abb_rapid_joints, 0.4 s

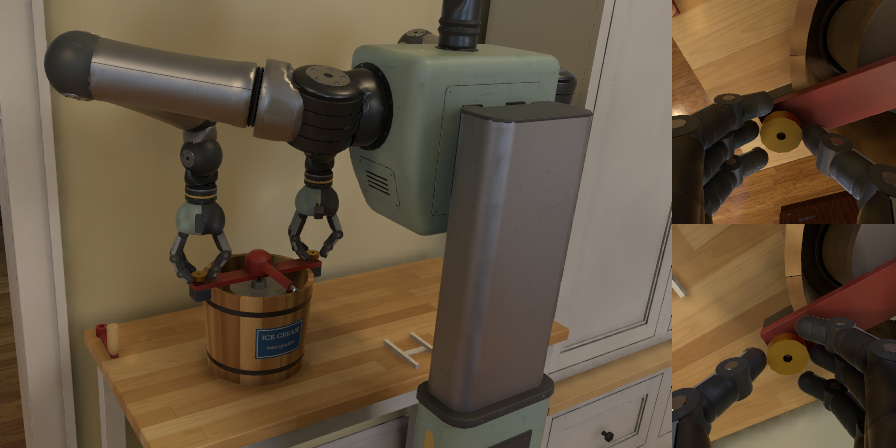R joints 97 4 -109 110 -70 0 130, 385 37 232, 1 0 -100, 42 91 1, 30, tips 0 -22 145, 23 17 145, 0 26 148, -23 17 145. L joints 108 60 -126 130 -70 -7 -140, 382 298 232, 0 2 -100, -44 -90 -1, 30, tips 0 22 145, 23 -16 145, 0 -26 148, -23 -18 145. Torso joints 852. Base. Camera -789 783 806, 78 -53 -35, -54 -84 6
T_ROB_R: MoveAbsJ [97.3,3.6,-109.4,110.1,-69.7,-0.2,130.2], vmax, fine, tool0;
T_ROB_R: g_MoveTo 30.0;
T_ROB_R: Set_thumb [0.0,-21.6,144.9];
T_ROB_R: Set_index [23.0,17.1,145.4];
T_ROB_R: Set_middle [0.0,26.1,147.7];
T_ROB_R: Set_ring [-23.0,16.7,145.4];
T_ROB_L: MoveAbsJ [107.7,60.3,-125.9,129.9,-69.5,-6.6,-140.2], vmax, fine, tool0;
T_ROB_L: g_MoveTo 30.2;
T_ROB_L: Set_thumb [0.0,22.3,145.2];
T_ROB_L: Set_index [23.0,-16.4,145.4];
T_ROB_L: Set_middle [0.0,-25.6,147.9];
T_ROB_L: Set_ring [-23.0,-17.8,145.4];
Set_torso [852.0];
Set_base [0.0,0.0,0.0];

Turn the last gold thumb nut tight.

T_ROB_R: MoveAbsJ [102.2,1.8,-114.4,110.4,-63.3,3.1,78.5], vmax, fine, tool0;
T_ROB_R: g_MoveTo 40.9;
T_ROB_R: Set_thumb [0.0,-29.9,144.9];
T_ROB_R: Set_index [23.0,27.2,146.3];
T_ROB_R: Set_middle [0.0,28.3,146.7];
T_ROB_R: Set_ring [-23.0,27.0,146.5];
T_ROB_L: MoveAbsJ [105.6,60.7,-123.0,129.3,-71.0,-6.5,-86.4], vmax, fine, tool0;
T_ROB_L: g_MoveTo 41.2;
T_ROB_L: Set_thumb [0.0,30.2,144.6];
T_ROB_L: Set_index [23.0,-27.2,146.4];
T_ROB_L: Set_middle [0.0,-29.0,146.4];
T_ROB_L: Set_ring [-23.0,-27.1,146.4];
Set_torso [850.9];
Set_base [0.0,0.1,0.0];
